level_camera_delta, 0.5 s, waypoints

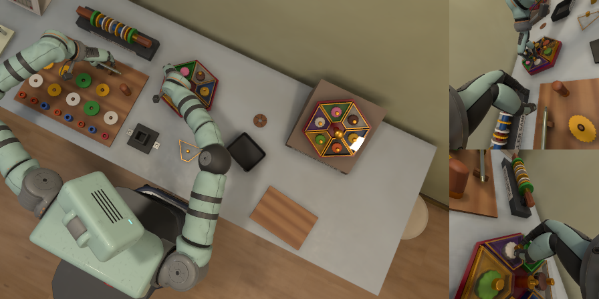R -166 1214 449, 1 100 0, -30 1 95, 1, tips 13 30 104, 13 50 105, 6 37 53. L -376 1129 466, 0 100 0, -96 0 -28, 11, tips 13 -22 105, 13 -57 106, 6 -36 62. Base. Camera 1279, 2 99 16, 100 -2 0

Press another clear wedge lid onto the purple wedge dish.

R500516499500500500499t501512496i502489496m500500500 L500500500500500500501t500501500i500500500m500500500 B500500500
